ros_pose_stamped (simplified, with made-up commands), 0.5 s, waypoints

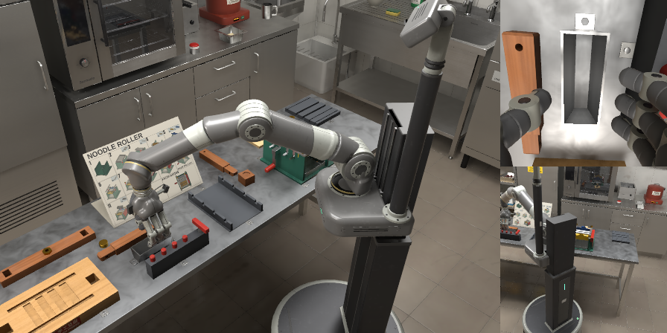R 752 57 946, -1 1 -100, -68 73 2, 69, tips 0 -48 176, 30 45 178, 0 45 178, -30 45 178. Base. Camera 458 1280 2115, -4 -81 -59, -100 4 1
pose: {position: {x: 0.7523, y: 0.0572, z: 0.9458}, orientation: {x: 0.365, y: -0.931, z: -0.008, w: 0.002}}
gripper: {position: 0.0695}
thumb: {thumb_x: 0.0000, thumb_y: -0.0475, thumb_z: 0.1759}
index: {index_x: 0.0303, index_y: 0.0454, index_z: 0.1782}
middle: {middle_x: 0.0000, middle_y: 0.0452, middle_z: 0.1784}
ring: {ring_x: -0.0303, ring_y: 0.0451, ring_z: 0.1782}
base: {forward: 0.0000, left: 0.0000, turn_left: 0.000}

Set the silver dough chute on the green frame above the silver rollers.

pose: {position: {x: 0.7528, y: 0.0565, z: 0.8953}, orientation: {x: 0.364, y: -0.931, z: -0.039, w: 0.014}}
gripper: {position: 0.0696}
thumb: {thumb_x: 0.0000, thumb_y: -0.0474, thumb_z: 0.1761}
index: {index_x: 0.0303, index_y: 0.0459, index_z: 0.1783}
middle: {middle_x: 0.0000, middle_y: 0.0456, middle_z: 0.1784}
ring: {ring_x: -0.0303, ring_y: 0.0457, ring_z: 0.1783}
